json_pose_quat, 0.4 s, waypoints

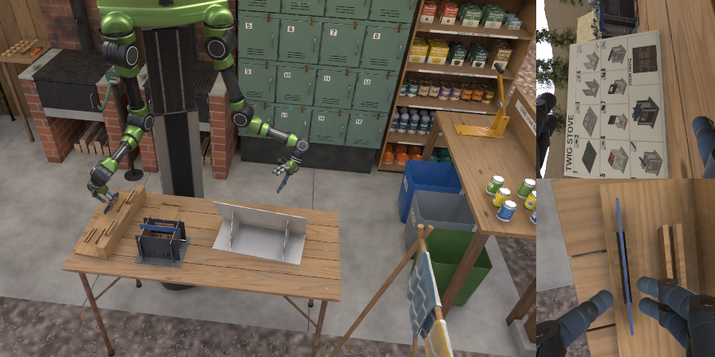R 215 -416 69, -16 19 -97, 52 85 8, 23, tips 0 -21 145, 12 20 146, -12 20 147. L 413 420 159, 53 -81 -24, -14 20 -97, 126, tips 0 75 145, 12 -74 147, -12 -74 147. Base. Camera 1963 -233 1565, -72 28 -64, 33 94 4
{"right": {"position": [0.215, -0.416, 0.069], "rotation": [0.106, -0.263, -0.956, -0.071], "gripper": 0.023, "thumb": [0.000, -0.021, 0.145], "index": [0.012, 0.020, 0.146], "middle": [-0.012, 0.020, 0.147]}, "left": {"position": [0.413, 0.420, 0.159], "rotation": [0.173, -0.225, 0.756, -0.590], "gripper": 0.126, "thumb": [0.000, 0.075, 0.145], "index": [0.012, -0.074, 0.147], "middle": [-0.012, -0.074, 0.147]}, "base": [0.000, 0.000, 0.000]}

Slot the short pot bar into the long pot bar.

{"right": {"position": [0.217, -0.416, 0.049], "rotation": [0.106, -0.263, -0.956, -0.070], "gripper": 0.014, "thumb": [0.000, -0.014, 0.145], "index": [0.012, 0.014, 0.146], "middle": [-0.012, 0.014, 0.147]}}
